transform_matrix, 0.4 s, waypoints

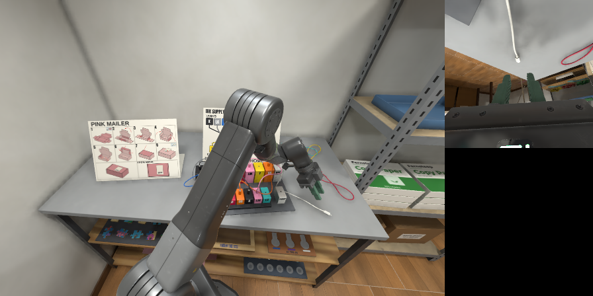R 3 -633 93, -61 -19 -77, 23 -97 6, 28. Base. Head -38 39. Camera -102 -56 681, 62 -48 -62, -61 -79 0
matrix: 0.759 0.231 -0.609 0.003 0.143 -0.971 -0.191 -0.633 -0.635 0.058 -0.770 0.093; gripper: 0.028
base: 0.000 0.000 0.000
head: -0.656 0.672

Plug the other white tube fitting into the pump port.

matrix: 0.739 0.284 -0.611 -0.007 0.219 -0.959 -0.180 -0.636 -0.637 -0.001 -0.771 0.062
